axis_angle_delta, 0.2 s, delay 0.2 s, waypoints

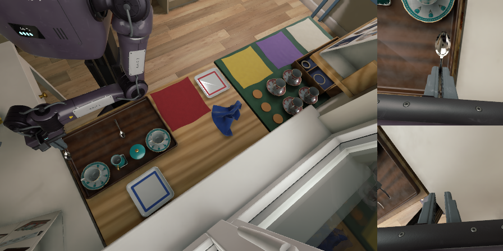R 347 -319 158, 0 35 -94, 1 -94 -35, 14. L 339 -107 113, 18 12 -98, 54 -84 0, 5. Base. Camera 524 321 886, -35 11 -93, 1 99 12

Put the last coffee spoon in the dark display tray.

right position: 0.0 0.0 -0.1; rotation: 0.33 0.08 0.94 0.3
left position: 0.1 0.1 -5.4; rotation: -0.35 -0.27 0.89 0.3; gripper: 0.0
base: 0.0 0.0 0.0
